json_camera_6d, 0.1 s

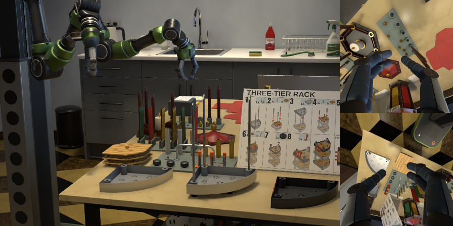R -269 -146 1896, 2 97 22, -22 -21 95, 45, tips 0 -31 145, 12 31 147, -12 31 147. L 81 -165 2484, 6 96 26, 84 -19 51, 20, tips 0 19 146, 12 -18 146, -12 -17 147. Base. Camera 639, -2 -97 -22
{"right": {"position": [-0.269, -0.146, 1.896], "rotation": [-0.976, 0.070, -0.206, -0.216, -0.211, 0.953], "gripper": 0.045, "thumb": [0.000, -0.031, 0.145], "index": [0.012, 0.031, 0.147], "middle": [-0.012, 0.031, 0.147]}, "left": {"position": [0.081, -0.165, 2.484], "rotation": [-0.539, -0.186, 0.822, 0.840, -0.192, 0.507], "gripper": 0.020, "thumb": [0.000, 0.019, 0.146], "index": [0.012, -0.018, 0.146], "middle": [-0.012, -0.017, 0.147]}, "base": [0.000, 0.000, 0.000]}

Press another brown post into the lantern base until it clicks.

{"right": {"position": [-0.269, -0.145, 1.896], "rotation": [-0.976, 0.070, -0.206, -0.216, -0.211, 0.953], "gripper": 0.045, "thumb": [0.000, -0.032, 0.145], "index": [0.012, 0.030, 0.146], "middle": [-0.012, 0.030, 0.146]}, "left": {"position": [0.147, -0.163, 2.507], "rotation": [-0.539, -0.181, 0.823, 0.840, -0.199, 0.506], "gripper": 0.020, "thumb": [0.000, 0.019, 0.145], "index": [0.012, -0.018, 0.146], "middle": [-0.012, -0.017, 0.147]}, "base": [0.000, 0.000, 0.000]}
